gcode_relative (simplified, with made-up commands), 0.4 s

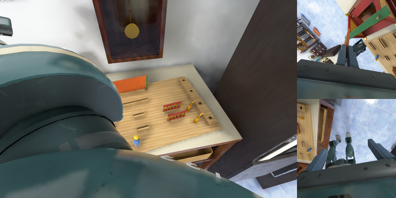R 382 -166 455, 0 0 -100, 0 -100 0, 110. L -27 669 385, -39 -50 -77, 89 -1 -45, 5. Base. Head 49 49. Camera 81 59 628, 44 50 -75, 75 -66 0

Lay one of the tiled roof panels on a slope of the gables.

T2 G91 G1 X-56.1 Y68.8 Z-38.3 A0.2 B5.9 C-14.8 S0.0
